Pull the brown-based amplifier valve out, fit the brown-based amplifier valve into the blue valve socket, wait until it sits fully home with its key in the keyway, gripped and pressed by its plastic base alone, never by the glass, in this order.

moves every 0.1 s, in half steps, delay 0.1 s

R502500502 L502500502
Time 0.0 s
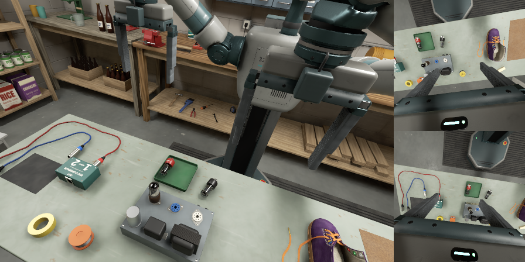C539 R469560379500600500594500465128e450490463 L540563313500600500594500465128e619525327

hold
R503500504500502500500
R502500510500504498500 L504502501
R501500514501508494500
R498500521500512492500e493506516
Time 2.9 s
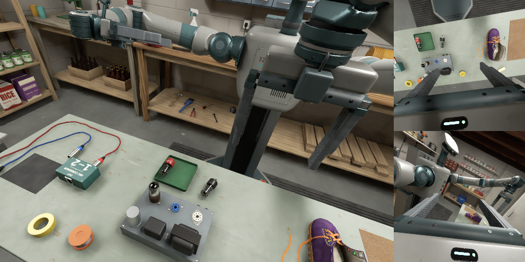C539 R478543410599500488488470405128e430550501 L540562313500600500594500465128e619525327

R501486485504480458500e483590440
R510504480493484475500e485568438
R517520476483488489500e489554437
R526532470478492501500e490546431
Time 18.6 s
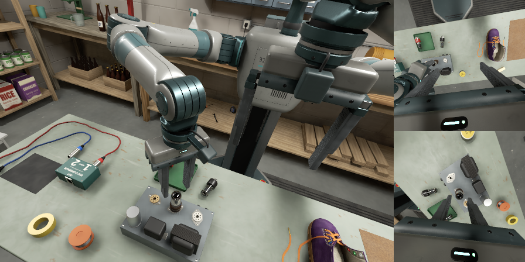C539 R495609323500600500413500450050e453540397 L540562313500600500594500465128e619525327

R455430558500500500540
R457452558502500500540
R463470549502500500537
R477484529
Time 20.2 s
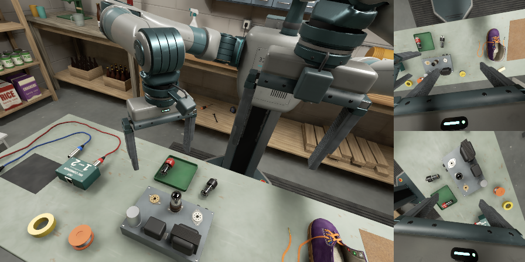C539 R485596335500600500413500450128e445533410 L540562313500600500594500465128e619525327

hold
hold
hold
hold
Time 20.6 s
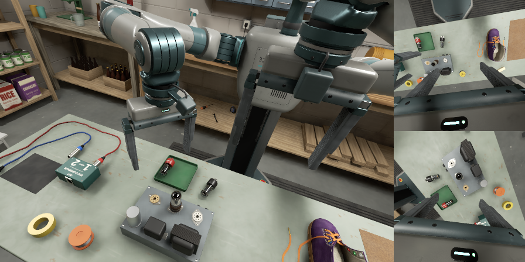C539 R485596335500600500413500450128e445533410 L540562313500600500594500465128e619525327

done
